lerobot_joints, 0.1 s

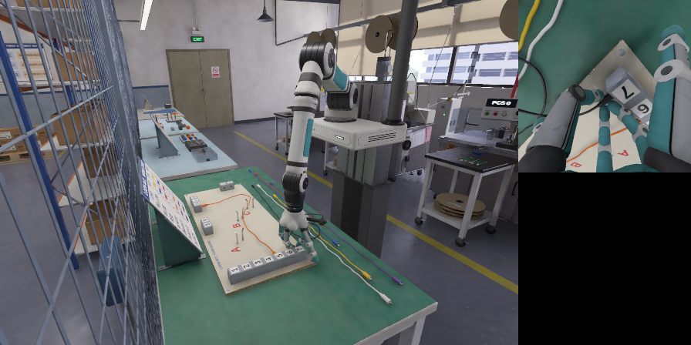R joints -35 59 103 0 17 44, 457 276 843, 0 0 -100, 99 -16 0, 14, tips 0 -15 146, 106 -35 135, 6 12 145, -9 12 146, -105 -34 136. Torso joints 856. Base. Camera 883 987 1443, -36 -86 -36, -92 40 -4
{"j1.pos": -34.7, "j2.pos": 59.2, "j3.pos": 103.4, "j4.pos": 0.1, "j5.pos": 17.2, "j6.pos": 43.8, "grip.pos": 9, "thumb_x.pos": 0.0, "thumb_y.pos": -15.4, "thumb_z.pos": 145.6, "index_x.pos": 106.2, "index_y.pos": -34.6, "index_z.pos": 134.9, "middle_x.pos": 6.3, "middle_y.pos": 11.9, "middle_z.pos": 144.6, "ring_x.pos": -9.3, "ring_y.pos": 12.5, "ring_z.pos": 145.8, "little_x.pos": -105.5, "little_y.pos": -34.1, "little_z.pos": 135.8, "t1.pos": 855.9, "forward.pos": 0.0, "left.pos": 0.0, "turn_left.pos": 0.0}

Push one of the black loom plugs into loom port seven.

{"j1.pos": -34.7, "j2.pos": 59.3, "j3.pos": 103.3, "j4.pos": 0.1, "j5.pos": 17.2, "j6.pos": 43.9, "grip.pos": 16, "thumb_x.pos": 0.0, "thumb_y.pos": -19.3, "thumb_z.pos": 146.2, "index_x.pos": 112.3, "index_y.pos": -36.7, "index_z.pos": 129.5, "middle_x.pos": 12.4, "middle_y.pos": 16.7, "middle_z.pos": 147.0, "ring_x.pos": -11.2, "ring_y.pos": 15.4, "ring_z.pos": 146.2, "little_x.pos": -113.1, "little_y.pos": -36.7, "little_z.pos": 129.2, "t1.pos": 855.9, "forward.pos": 0.0, "left.pos": -0.1, "turn_left.pos": 0.0}
